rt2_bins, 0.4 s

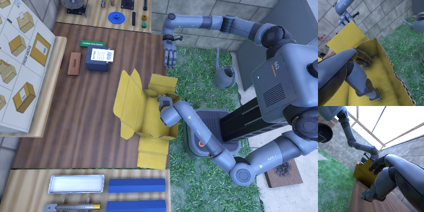R 531 -233 834, 2 74 -68, 0 68 74, 62, tips 17 8 124, 27 86 125, 6 86 125, -16 86 121. L 560 20 778, 0 -2 -100, 2 100 -2, 81, tips 15 4 123, 28 -92 125, 6 -94 124, -17 -95 121. Base. Camera 739 359 1636, -16 -38 -91, -99 3 16

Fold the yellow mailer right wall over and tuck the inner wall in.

0 128 128 128 128 128 128 91 128 128 128 128 128 128 128 128 128 128 128 128 114 123 135 128 128 128 46 128 131 128 128 126 128 128 127 128 128 128 128 128 128 128
